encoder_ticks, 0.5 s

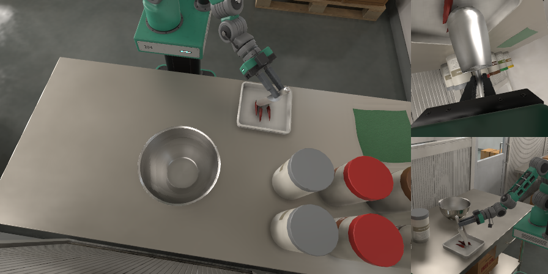R joints -63 -15 55 102 17 -32 20, 407 480 168, 65 70 -31, -71 70 10, 18. Torso joints 524. Camera 884 292 836, -38 -5 -92, -15 99 1
1333,1874,2671,3205,2246,1689,2278,18,524

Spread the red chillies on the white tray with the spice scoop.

1399,1801,2644,3278,2172,1704,2213,1,524
